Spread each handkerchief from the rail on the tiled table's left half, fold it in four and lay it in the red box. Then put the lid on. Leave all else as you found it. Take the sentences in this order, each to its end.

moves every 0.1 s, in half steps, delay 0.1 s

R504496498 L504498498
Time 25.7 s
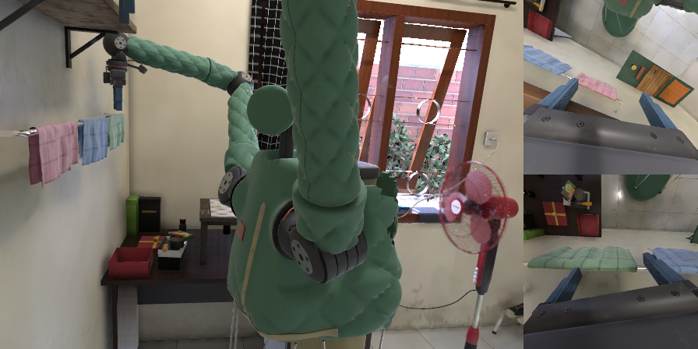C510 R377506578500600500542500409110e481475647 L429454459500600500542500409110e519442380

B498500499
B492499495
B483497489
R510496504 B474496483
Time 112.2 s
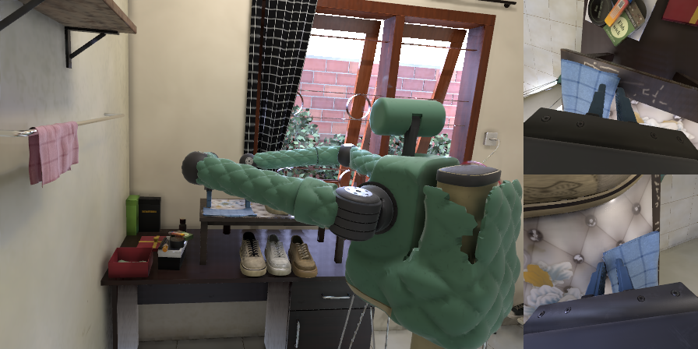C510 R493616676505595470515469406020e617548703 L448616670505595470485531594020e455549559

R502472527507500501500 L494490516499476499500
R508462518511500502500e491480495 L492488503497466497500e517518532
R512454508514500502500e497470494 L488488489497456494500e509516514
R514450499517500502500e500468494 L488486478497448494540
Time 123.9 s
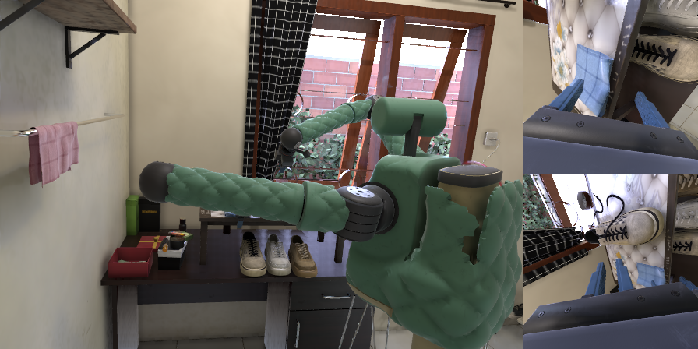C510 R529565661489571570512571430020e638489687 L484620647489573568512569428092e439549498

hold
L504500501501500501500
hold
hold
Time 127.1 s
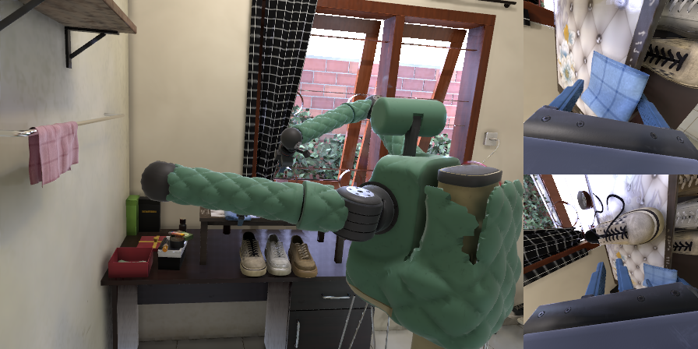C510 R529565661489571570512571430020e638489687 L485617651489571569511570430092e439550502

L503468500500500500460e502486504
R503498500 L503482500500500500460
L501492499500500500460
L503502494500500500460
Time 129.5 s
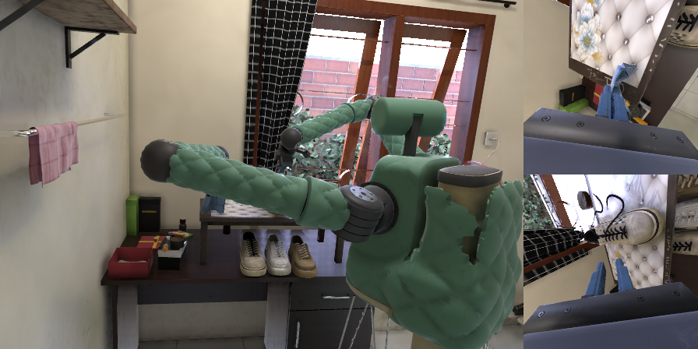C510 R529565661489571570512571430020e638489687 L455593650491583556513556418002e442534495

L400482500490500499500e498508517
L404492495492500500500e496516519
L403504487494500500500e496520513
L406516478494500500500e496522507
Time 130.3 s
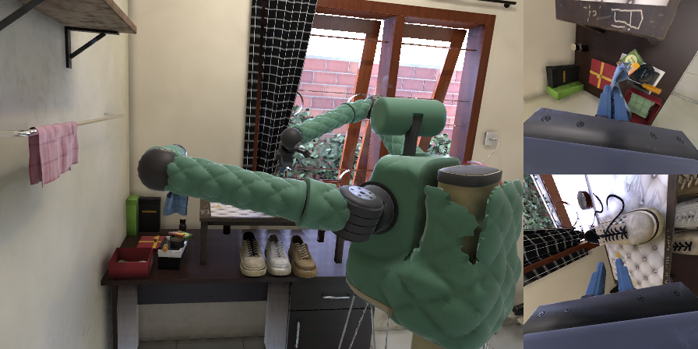C510 R529565661489571570512571430020e638489687 L411599642493587548514549414002e440541492

L412542465
L417538467499500501500
L424536468
L435528473499500501500e496526519
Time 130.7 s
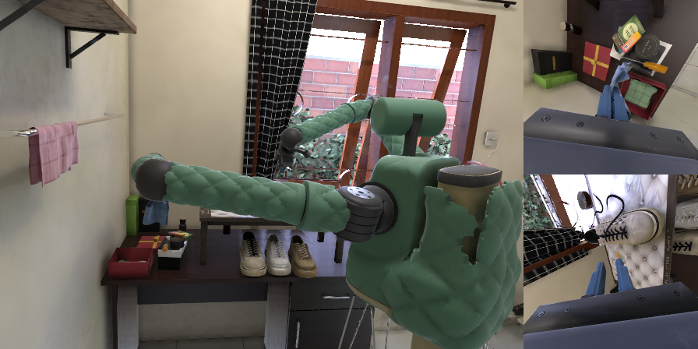C510 R529565661489571570512571430020e638489687 L394607636493588547514548413002e440546490

L454520479e497520521
L473508488499500501500e498514523
L490502493
hold
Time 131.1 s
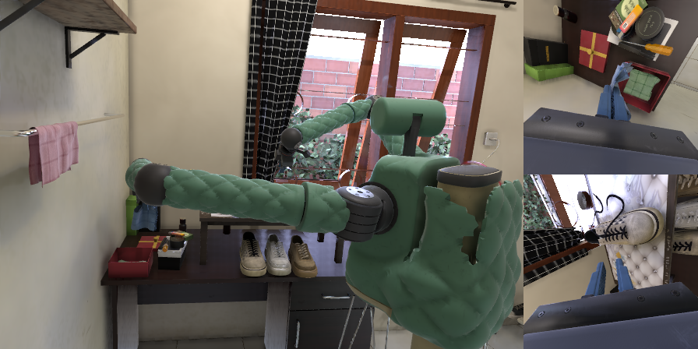C510 R529565661489571570512571430020e639489687 L385612632492588546514547413002e439549490

hold
hold
hold
hold
hold
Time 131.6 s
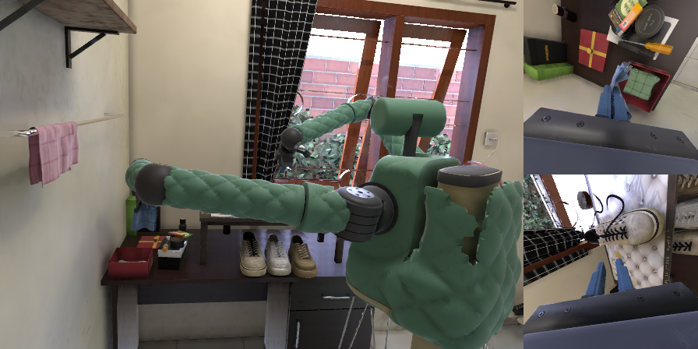C510 R529565661489571570512571430020e638489687 L385612632492588546514547413002e439549490

L499506501
L492520503499500499500
L483540506497500500500
L473556508497500500500
L466576510497500500500e498540558
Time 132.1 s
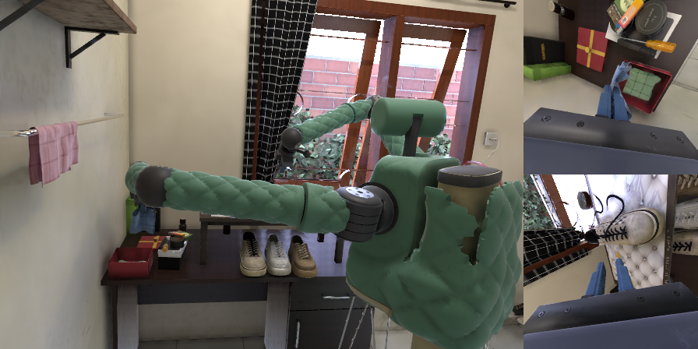C510 R529565661489571570512571430020e638489687 L382617633493589546514546412002e439551493

L465584508496500502500e500542562
L471584508496500502500e500548565
L478580504494498500500e502550559
L490572499494498500500e505546548
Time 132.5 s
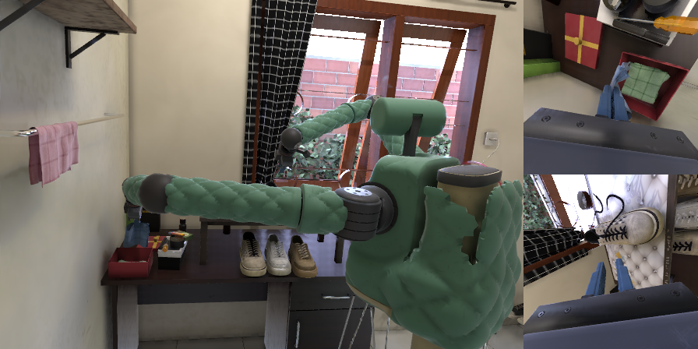C510 R529565661489571570512571430020e638489687 L375635635493590543514544411002e439559501

L500570492494500500500e503542541
L504562481492500500500
L507556471490500499500
L508554461489500498500
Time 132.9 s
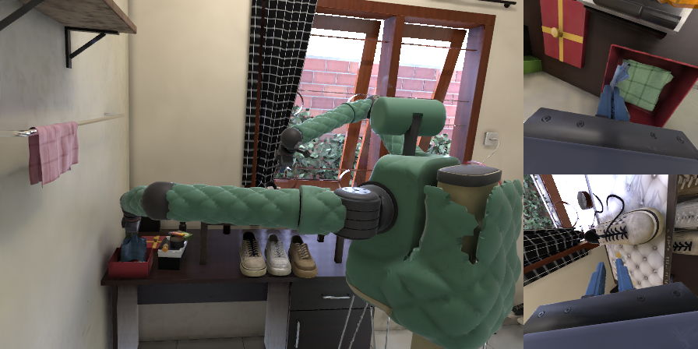C510 R529565661489571570512571430020e638488687 L373652633494592538515538409002e439566505

L509552454489500498500
L511548456490500499500
L511544459490500499500e502520510
L508540461492500500500
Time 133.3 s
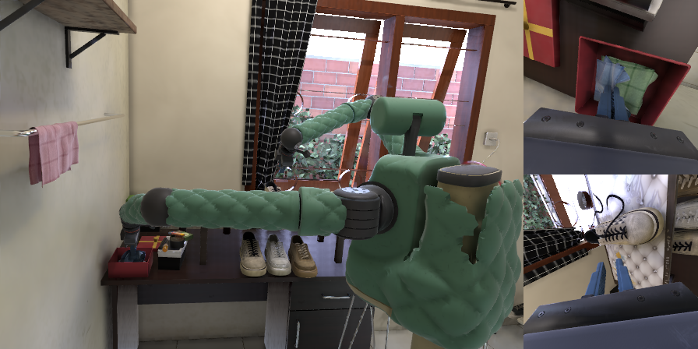C510 R529565661489571570512571430020e638488687 L374663625495595532515532407002e439569503

L506530470494500500500
L506522479496500499500
L505512488499500499516
hold
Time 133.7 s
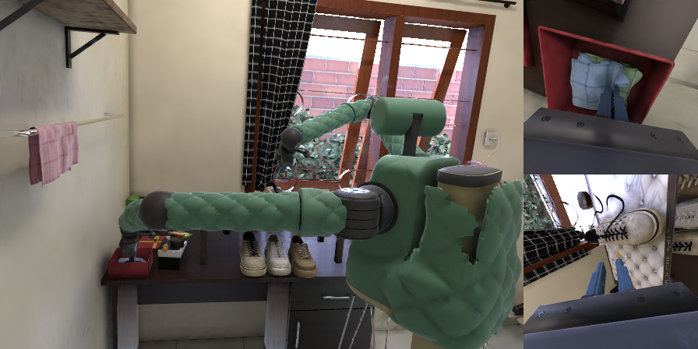C510 R529565661489571570512571430020e638489687 L376671618495596527515528405002e439571501

hold
L503494500
L503494497499500501500
L504492493494500500500
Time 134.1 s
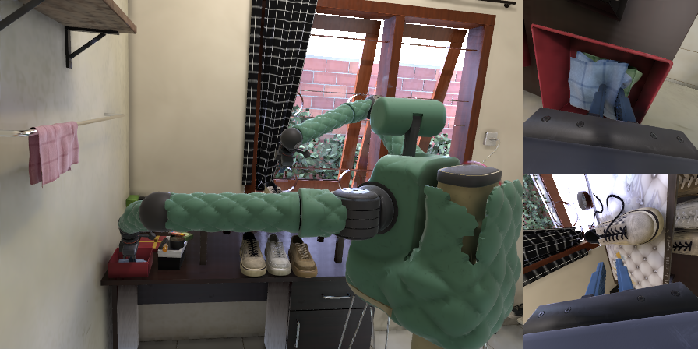C510 R529565661489571570512571430020e638489687 L376672618496596527515528405018e439571500

L505488488490500499500
L505478486484500496500
L506466484481500496500
L505448486483500498500e501478534
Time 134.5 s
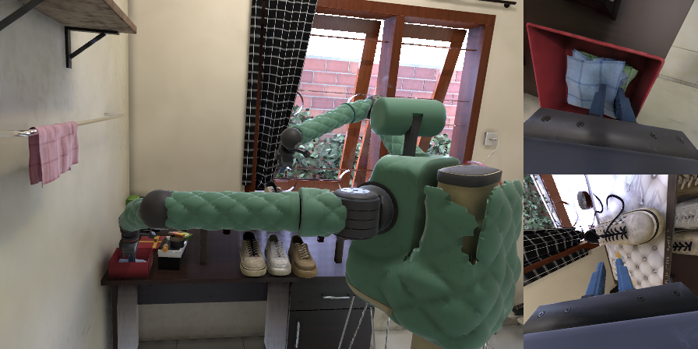C510 R529565661489571570512571430020e638489687 L376670616497598521516521403018e439569502

L502428489484500499500e501468531
L503408494e501466520
R501496501501500501500 L504400498496502502500e502470507
R493494507504496504500 L501404499500508506500e501472499
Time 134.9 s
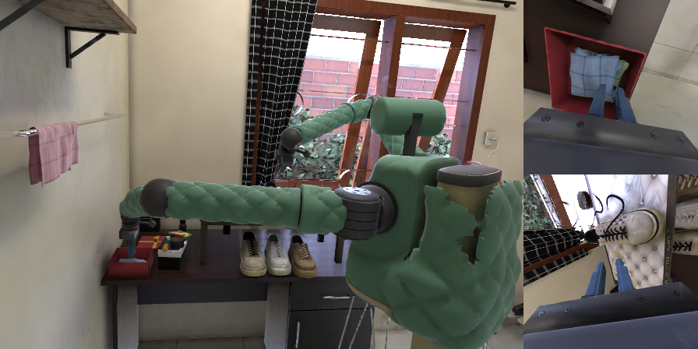C510 R529565661489571570512571430020e638489687 L376657614498599511516511402018e439561503

R482494513506492505500 L499422499505518513500e500476494
R470494524510486509500 L496446502508528521500
R462494530512482514500 L494466500511536526500
R453492536515478516500 L494478503511540532500
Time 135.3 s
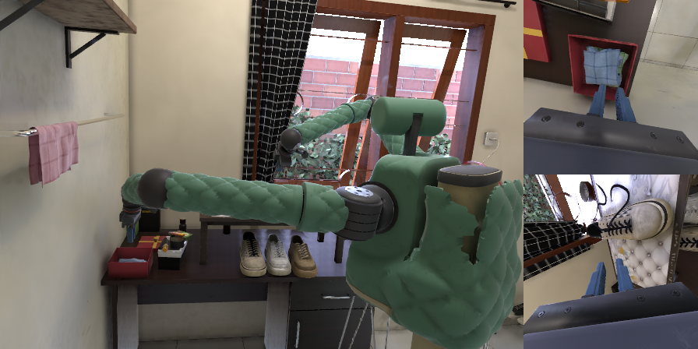C510 R525564664482567572513574434020e638489687 L376640614490598515502515401018e439553496

R449488537516476518500e496520510 L492478503513542536500
R448486536518478516500 L495480506514542538500
R446484535518478516500 L493478505513544539500e502508469
R445484533519476518500 L495476506512542541500e503504470
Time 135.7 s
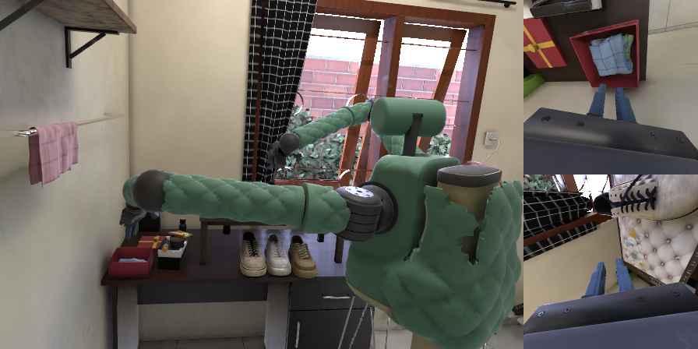C510 R512562673461554575513584447020e639493690 L373636615471590531464520409018e439553483

R446482535518476519500 L496472510512540541500e503504473
R446480535518478519500 L498468511512538543500e502508477
R445478533519478518536 L498466511510538545538e502508480
R445476531519478518500 L498464511509536546500
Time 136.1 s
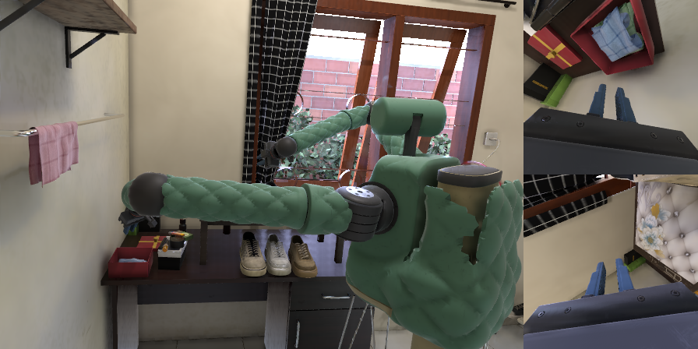C510 R502559679445540574510590458020e640496692 L372631616458578547437512423018e440553477

R445472531519480518500e482528513 L499458513509534546500
R444470528519482518500e476526511 L502454515506532546500
R442468525519482518500e472528510 L502448518505530551500
R441468519519482518500e468532508 L507444522504528552500
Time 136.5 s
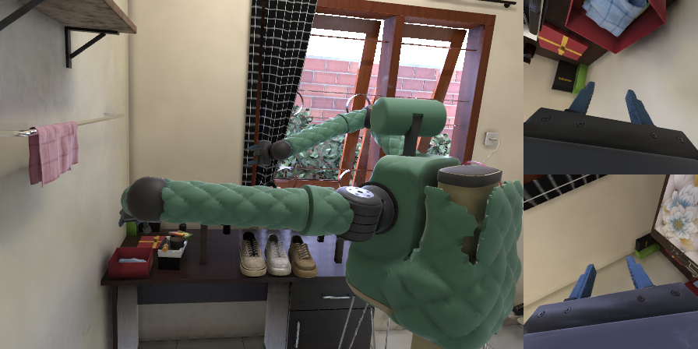C510 R489554686432523569504596472056e638500694 L371624619448559562419491442056e441555470

R443466518521484519500e463530507 L508438524502526554500
R441466514521486519500 L514430526501522555500
R442466509521488519500 L515426528501516555500
R444470505522490520500 L520420529501512555500
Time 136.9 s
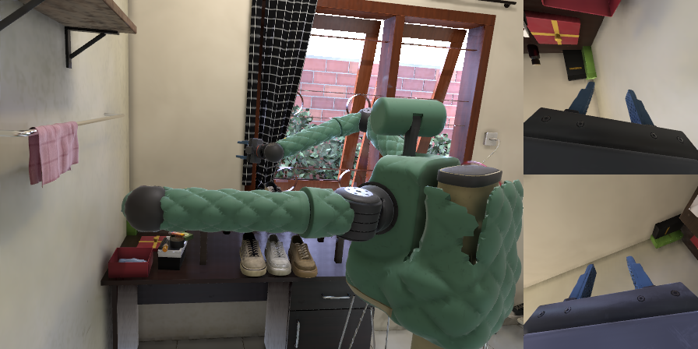C510 R474547690422502562493599488056e631506695 L373610625442534574421455459056e442561466

R443470502524492522500e436538498 L524414530501508558500
R443476497524494522500e429540494 L530410530502502559500
R445478495524496522500e426544492 L534410528502496559500
R444486492522496523500e422550490 L537410528505490559500
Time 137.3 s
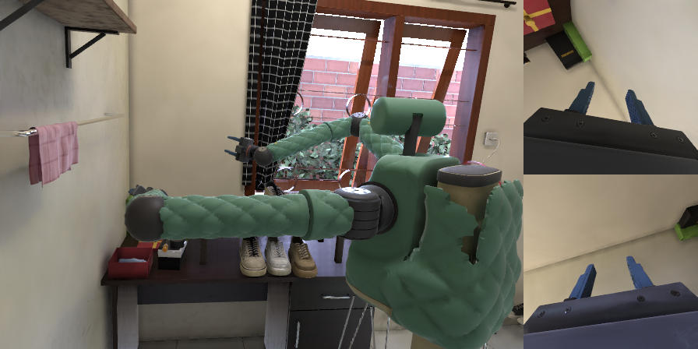C510 R461542690420480556478597504056e619513694 L377593631437508577445426462056e441567467

R449490491521496525500e422550488 L539412528507486558500
R452496491522498526500 L542414525508482556500e491514557
R453498489522498526500 L542418520509478555500e492512556
R454500488519498526500 L543422518509476555500e493512561
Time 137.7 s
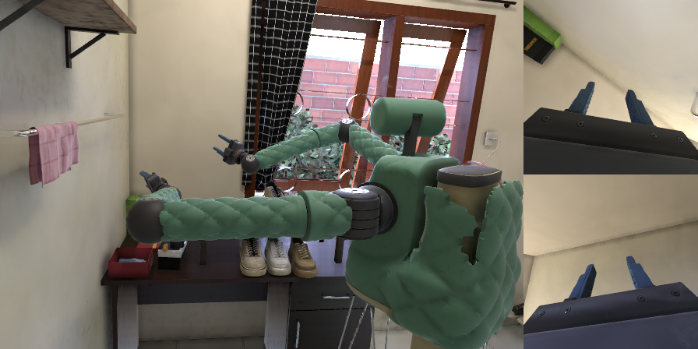C510 R451541689424460551463592516056e609519692 L384577636432482571478413457056e440568473

R459504489519498526500 L543428515509474552500e493514567
R461510489519498526500 L543432512511472551500e493514575
R461508489519498526500 L547432511513468550500e495512579
R461508489519500526500 L547434508512466549500
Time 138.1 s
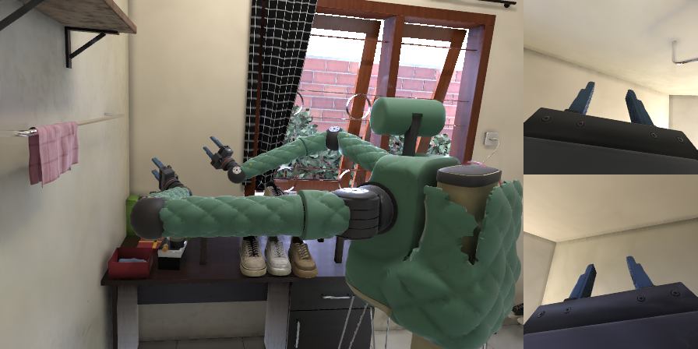C510 R440542687432440542447580528056e595529688 L392562640433452557520415451056e439569483

R466512490518500525500 L546442507510468548500
R471512490515500522500 L541450505510470542500
R476508491514498521500 L537456504510472536500
R484506494511498515500 L528466502508480527500
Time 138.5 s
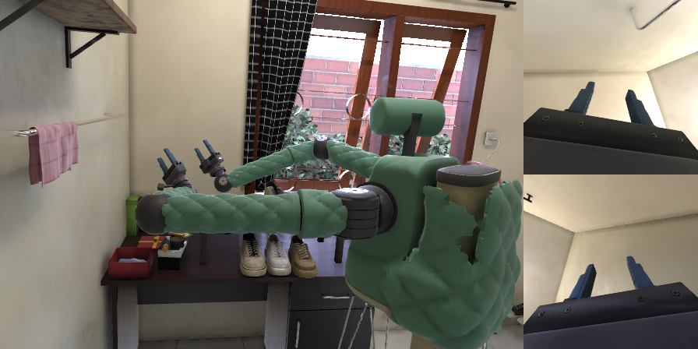C510 R432545685444424533434565538056e581539682 L401551641443427538558432455056e439570495

R493502496506500508500 L520478502505488515500e502502540
R500498497 L511488500503494508500e501500531
R503496497501500501500
hold
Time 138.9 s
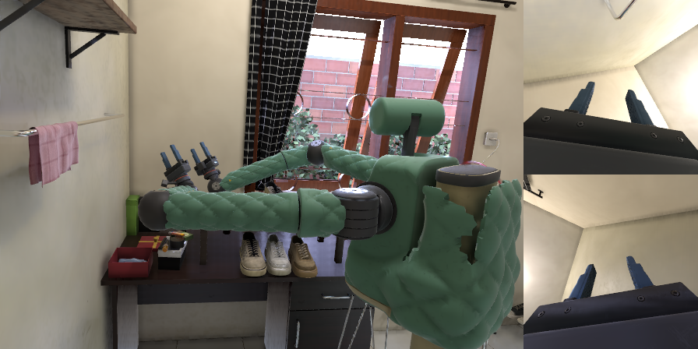C510 R429546684450418529429558540056e576544678 L405546642450418529571443459056e439569501

hold
hold
R504496501
R506494503
R506494503
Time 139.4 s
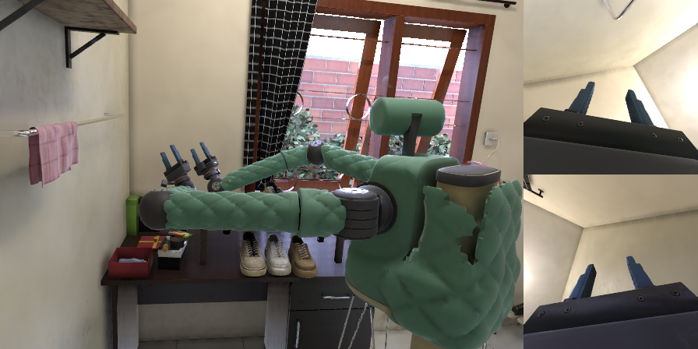C510 R429547684450418528429557541056e575544678 L405546642451418528571443459056e439569501

hold
hold
B499501503
B495503511
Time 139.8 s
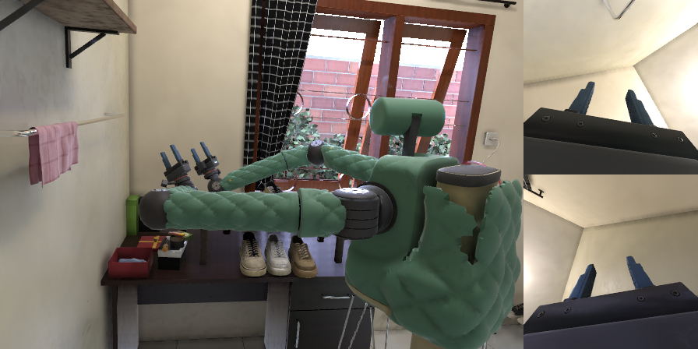C510 R429546684450418528429557541056e576544678 L405546642451418528571443459056e439569501

R503496497 B489506523
B483510536
B477513547
B472515557
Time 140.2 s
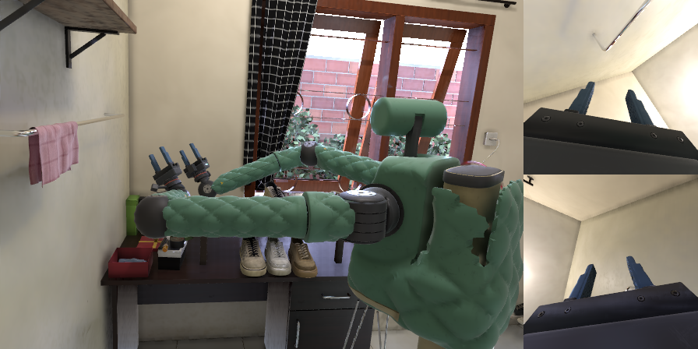C510 R418547661448418524426557534056e566544669 L397546616448418524574443465056e442569482

B468517566
B465519573
B463520576
B461521580
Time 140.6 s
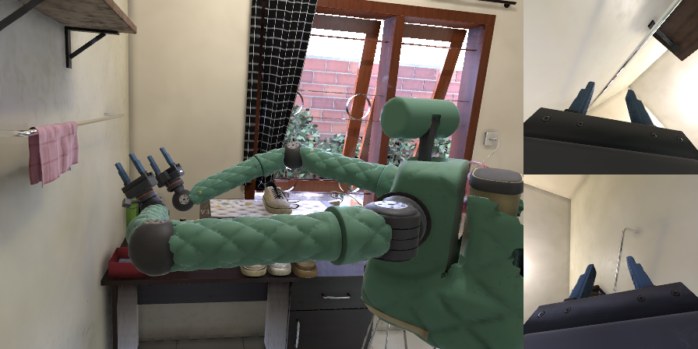C510 R399546601444418513420557519056e545544641 L388546553445418514580443480056e456569435

B463520578
B463520577
B466518570
B469517564
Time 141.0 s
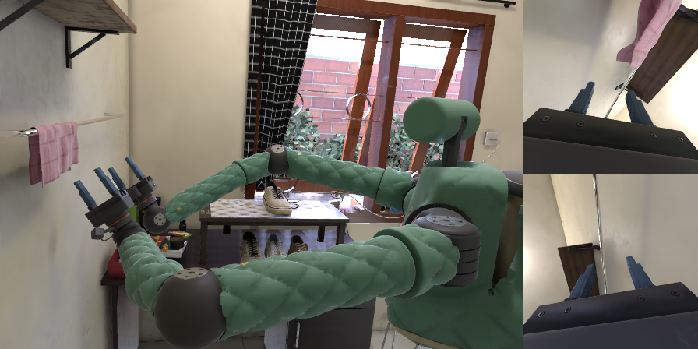C510 R393546530443418500418557501056e526544602 L392546481443418501582443499056e486569381

B475514554
B480512543
B485509532
B491505519
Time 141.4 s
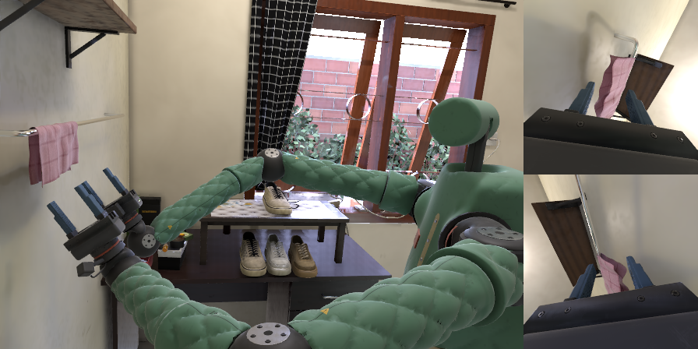C510 R397546484443418492419557489056e518544571 L404546435443418493581443511056e514569347

hold
hold
hold
hold
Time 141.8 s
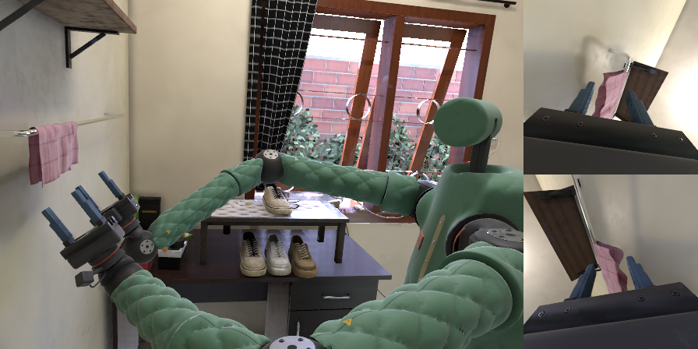C510 R398547478443418491419557487056e516544564 L406547429443418491581443513056e521569341

hold
hold
hold
hold
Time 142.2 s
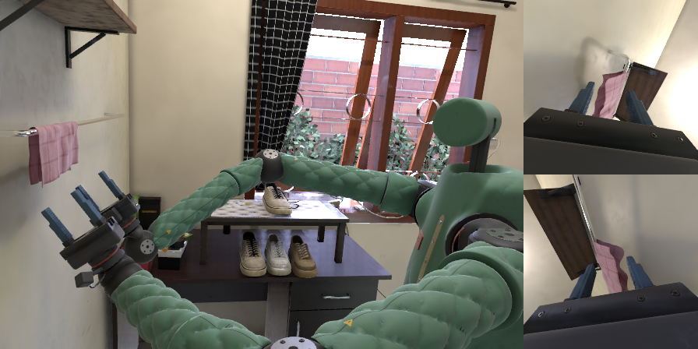C510 R399546477444418491419557487056e517544564 L406546428444418491581443513056e521569340

hold
hold
R503492500500500500480 L503492503500500500480
R501484499 L502488504
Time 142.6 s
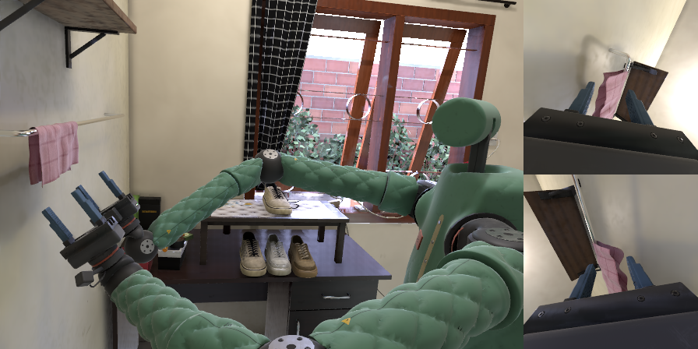C510 R398546478443418491419557487056e517544564 L406546429443418491581443513056e521569340

R500476497 L498482509
R497470497 L493476510
R491464498 L489470512
R487460496 L486468512
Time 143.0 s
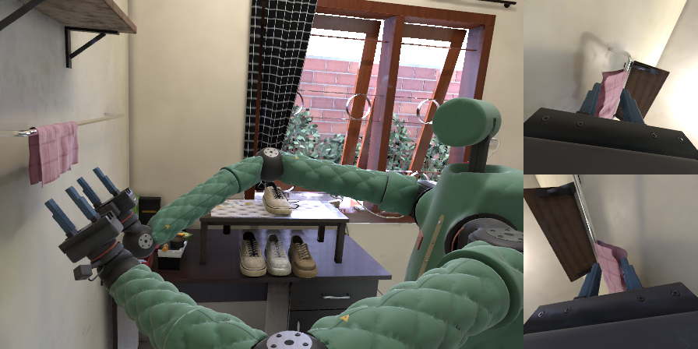C510 R397541476444418491419557487036e517542563 L404542431444418491581443513036e520568342

R486458495e493504463 L485466508
R484458496e493506463 L483464504
R486464498e493508463 L484466499
R487470499 L484470499
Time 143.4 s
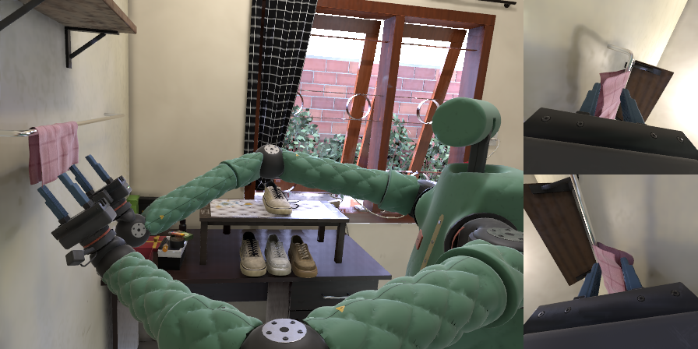C510 R393534475444418491419557487036e517540561 L400536431444418491581443513036e518566344

R492476500 L489476500
R494484503 L494482503
hold
L503494503
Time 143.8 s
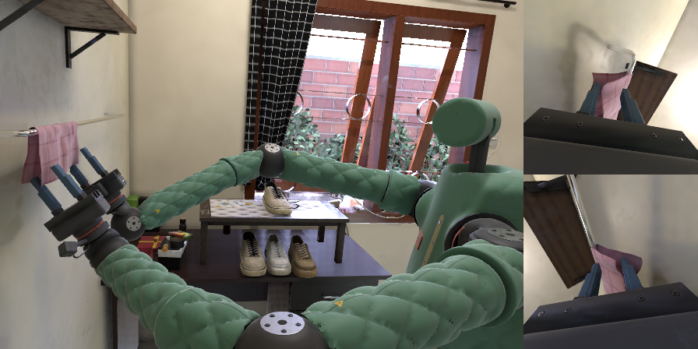C510 R391530475443418491419557487036e517538559 L398533431444418491581443513036e518565345

R503496503500500500464 L504496501500500500464
hold
hold
hold
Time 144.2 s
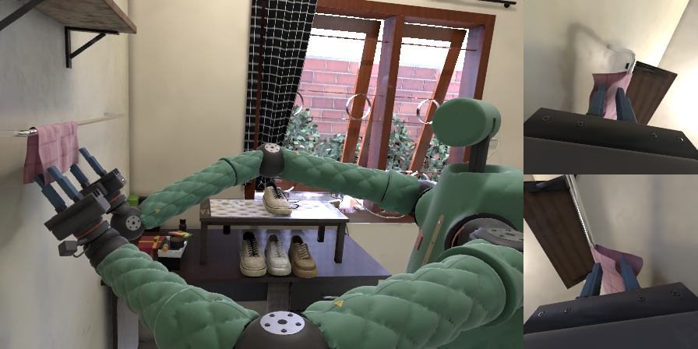C510 R390530475443418491419557487021e517538559 L398533431443418491581443513009e518564345

hold
hold
hold
hold
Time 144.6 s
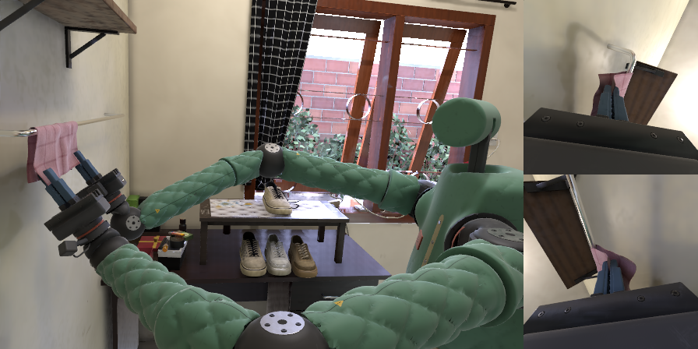C510 R390530475443418491419557487002e517538559 L398533431443418491581443513002e518564345

hold
R504496501
R506496500 L504494501
hold
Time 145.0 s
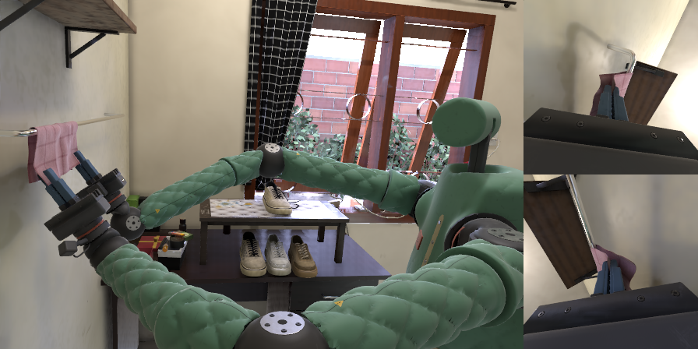C510 R390530475443418491419557487002e517538559 L398533431443418491581443513002e518564345

hold
hold
hold
hold
R509496502500500497500 L509492502501500496500e492498509
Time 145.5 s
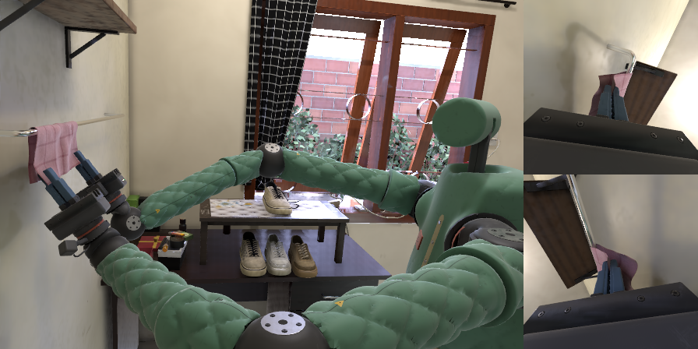C510 R391530475443418491419557487002e517538559 L398532431443418491581443513002e518564345

R516492504501500490500 L516488504501500490500
R527486509502500483500 L526480505502498483500
R536480511503500476500 L537474507503500476500
R544478514505500472500e520458549 L546468507505500472500
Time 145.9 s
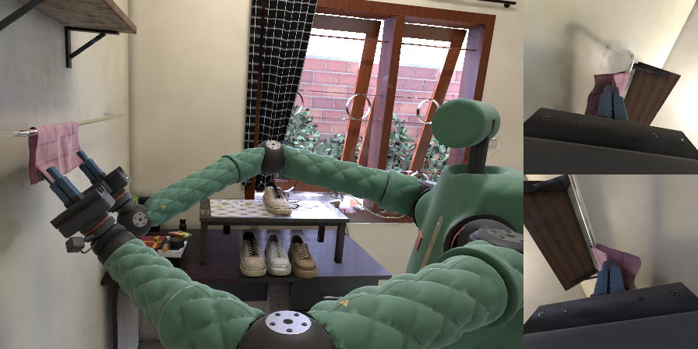C510 R394529475436424490425565488002e520532568 L401530431436424490575435512002e521561340

R551476512506500467500e526448551 L551468506506500467500
R557472512507500463500e531444555 L556468508507500463500
R559472513506500462500e533448552 L560466509506500462500
R561468513506500464500e539442547 L561464510504500463500
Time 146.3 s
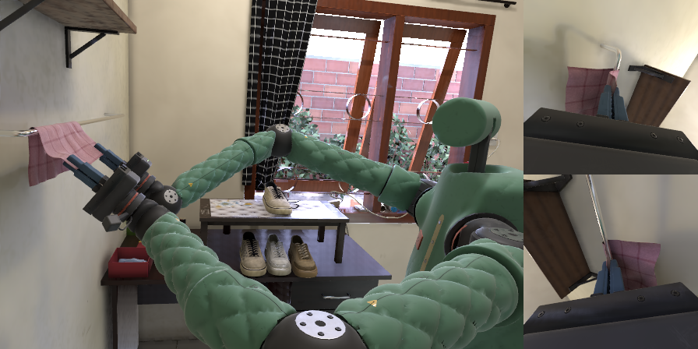C510 R403525477421440488441580491002e526521579 L411525432421440487559420509002e526557335

R564466513506498464500e541438541 L566466512506500464500
R564464513506500464500e545436536 L564466510506500464500
R566464514506500462500e548434531 L566464512507500463500
R567466513506500462500e553430525 L568464511507500463500
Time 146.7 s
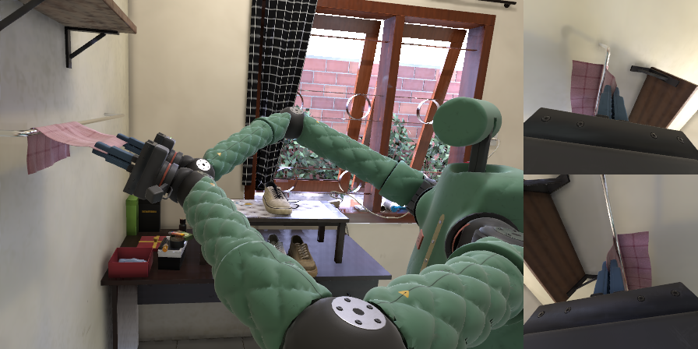C510 R418518480407466485467594495002e540501592 L425518434407467485533406505002e531548329

R567466513507500463500e554428518 L568466511506500464500
R561470513506500467500e551436512 L561470510504500466500
R553472511503500470500 L554474509503500470500
R537482510502500477500 L538480506503500479500
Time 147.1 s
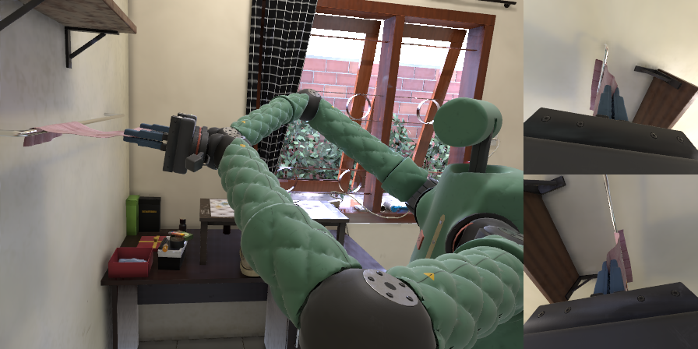C510 R430512482402488484488599498002e550489596 L438512436402489485511401502002e533542328

R524488506502500486500 L524486506502500486500
R512494505 L511492502
hold
hold
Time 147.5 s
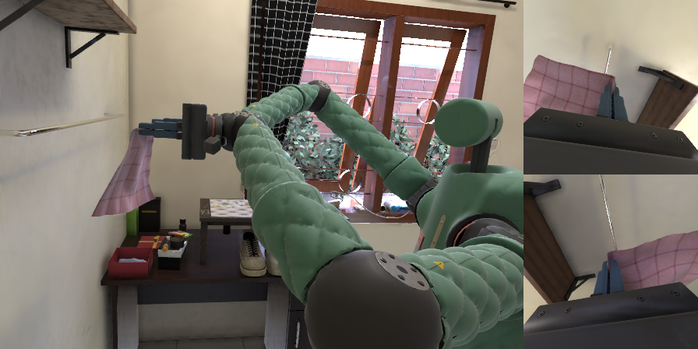C510 R436510483401500484500600500002e556483597 L443509437401500485500400500002e534538329

L504496501
hold
B500500499
B503499493
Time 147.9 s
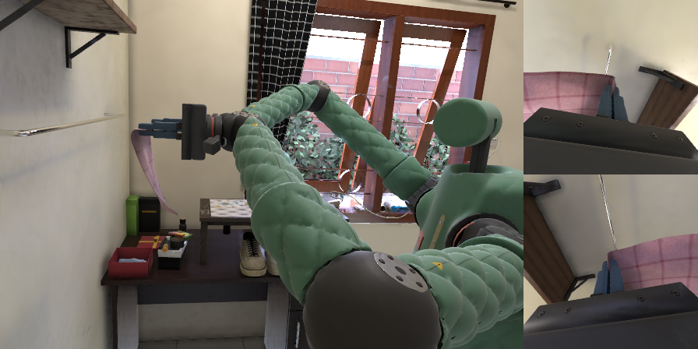C510 R436510483401500484500600500002e556483597 L443510437401500485500400500002e534538329

B507496483
B511493471
B515490459
L502498510 B520487449
